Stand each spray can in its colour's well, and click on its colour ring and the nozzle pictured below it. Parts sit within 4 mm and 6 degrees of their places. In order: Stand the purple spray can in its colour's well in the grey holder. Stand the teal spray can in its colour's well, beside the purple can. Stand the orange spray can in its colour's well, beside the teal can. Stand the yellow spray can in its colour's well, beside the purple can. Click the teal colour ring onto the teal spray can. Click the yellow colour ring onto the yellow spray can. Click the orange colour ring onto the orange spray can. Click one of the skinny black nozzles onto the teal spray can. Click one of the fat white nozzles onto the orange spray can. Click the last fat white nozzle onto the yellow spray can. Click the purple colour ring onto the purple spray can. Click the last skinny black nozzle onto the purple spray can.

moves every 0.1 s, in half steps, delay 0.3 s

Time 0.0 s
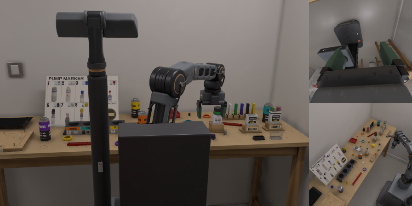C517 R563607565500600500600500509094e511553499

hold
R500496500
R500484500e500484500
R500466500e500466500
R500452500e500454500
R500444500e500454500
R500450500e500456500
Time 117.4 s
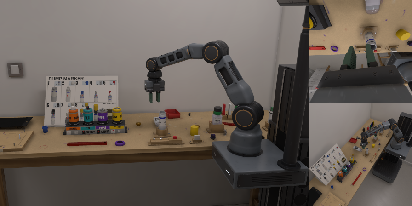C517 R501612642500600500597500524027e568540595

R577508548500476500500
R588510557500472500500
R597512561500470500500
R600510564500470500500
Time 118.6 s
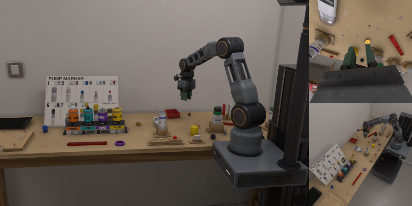C517 R549618672500600500572500569027e586537602

R596512563501468498500
R597512561500470500500
R598512562500470500500
R596512563501468498500
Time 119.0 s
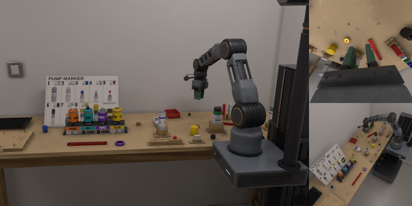C517 R572621687500600500552500585027e593540611

R597512564501468498500
R596510563501470498500
R598510562502470501500
R598512562500468500500
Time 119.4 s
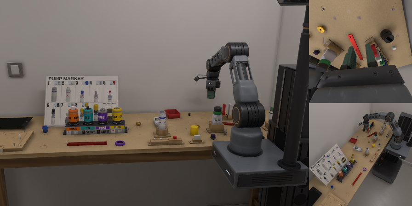C517 R593623700500600499532501595027e599546621

R596512563501468498500
R593512560501468498500
R582516552503468500500
R566524542502470501500
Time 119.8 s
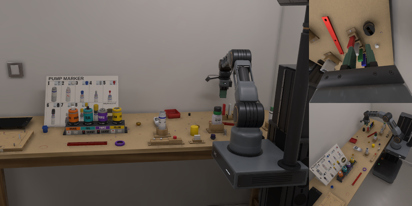C517 R611625712500600499512501599027e606553629

R551544535500480500500
R542566531
R526570518
R511556509
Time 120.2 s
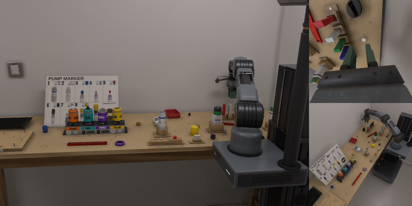C517 R627629722499600500490500600027e613567638

R502530501
hold
hold
hold
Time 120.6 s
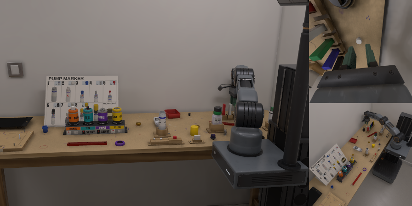C517 R632643725500600499489501599027e617580643

R501518496
R505538491
R505550491
R505550494501500498500
